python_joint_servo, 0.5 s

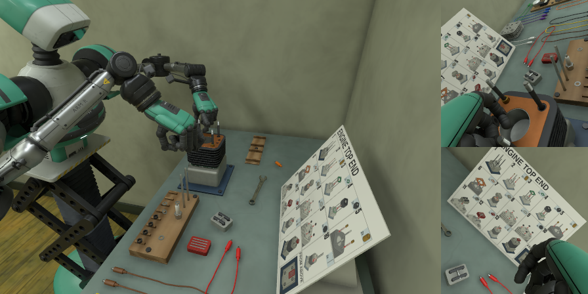R joints 81 46 -53 116 61 -95 48, 503 -130 276, -1 -1 -100, 98 17 -1, 10, tips 18 29 106, 18 65 108, 7 43 74, -10 40 66, -22 39 59. L joints 64 77 -54 124 94 -57 0, 432 182 181, -7 -13 -99, -70 71 -5, 27, tips 16 -18 106, 16 -76 108, 6 -44 71, -10 -40 62, -22 -40 57. Torso joints 246. Base. Camera 730 -597 582, -24 84 -49, 96 27 -1
right.servo_j([1.412, 0.805, -0.923, 2.025, 1.058, -1.656, 0.830])
right.gripper.move(0.010)
right.move_thumb(0.018, 0.029, 0.106)
right.move_index(0.018, 0.065, 0.108)
right.move_middle(0.007, 0.043, 0.074)
right.move_ring(-0.010, 0.040, 0.066)
right.move_little(-0.022, 0.039, 0.059)
left.servo_j([1.113, 1.343, -0.942, 2.166, 1.643, -0.996, 0.002])
left.gripper.move(0.027)
left.move_thumb(0.016, -0.018, 0.106)
left.move_index(0.016, -0.076, 0.108)
left.move_middle(0.006, -0.044, 0.071)
left.move_ring(-0.010, -0.040, 0.062)
left.move_little(-0.022, -0.040, 0.057)
torso.move(0.246)
base.move(0.000, 0.000, 0.000)

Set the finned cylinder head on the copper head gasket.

right.gripper.move(0.009)
right.move_little(-0.021, 0.039, 0.059)
left.servo_j([1.132, 1.335, -0.925, 2.144, 1.669, -1.029, -0.010])
left.gripper.move(0.028)
left.move_index(0.016, -0.077, 0.108)
left.move_middle(0.006, -0.044, 0.074)
left.move_ring(-0.010, -0.040, 0.066)
left.move_little(-0.021, -0.039, 0.059)
